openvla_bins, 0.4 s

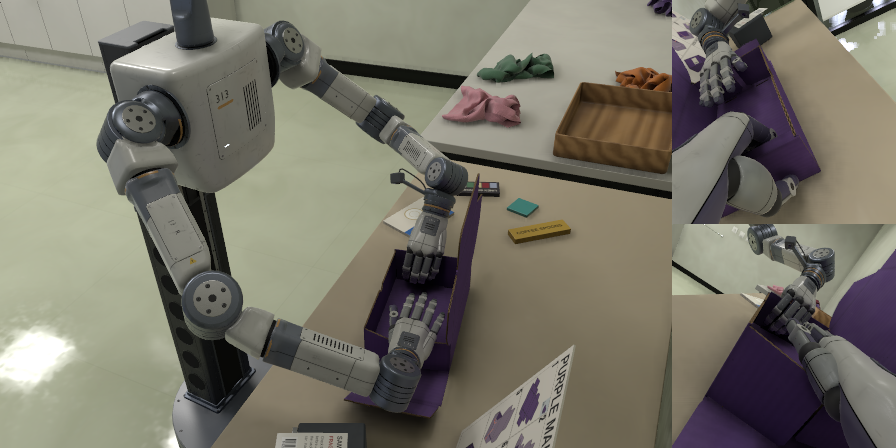R 135 242 1304, 12 41 91, 30 -88 36, 28, tips 52 105 74, 27 144 97, 4 153 102, -18 145 97, -39 120 88. L 164 105 1469, -15 81 56, 29 -51 81, 8, tips 16 -38 122, 21 -61 125, 4 -62 125, -12 -63 121, -27 -62 109. Base. Camera 964, -7 -82 -57

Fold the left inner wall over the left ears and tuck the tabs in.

128 128 128 128 128 128 76 129 127 128 128 128 128 128 128 128 128 128 128 128 128 128 128 131 130 116 98 160 0 128 132 131 128 124 129 128 126 129 128 129 128 128 128 128 128 128 128
